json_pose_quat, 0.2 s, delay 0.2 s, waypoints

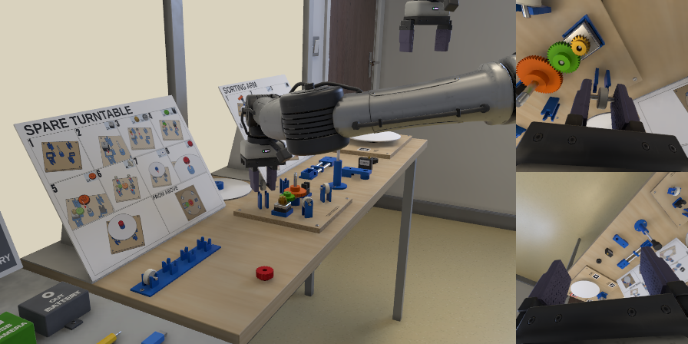R 532 101 1175, 0 0 -100, 0 100 0, 94. L 543 519 870, 0 0 -100, 9 100 0, 29. Base. Camera -443 905 1217, 90 -34 -29, -36 -93 -1
{"right": {"position": [0.532, 0.101, 1.175], "rotation": [0.000, 0.000, -1.000, 0.000], "gripper": 0.094}, "left": {"position": [0.543, 0.519, 0.870], "rotation": [0.000, 0.043, 0.999, 0.002], "gripper": 0.029}, "base": [0.000, 0.000, 0.000]}

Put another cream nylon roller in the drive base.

{"left": {"position": [0.544, 0.519, 0.860], "gripper": 0.016}, "base": [0.000, 0.000, 0.001]}
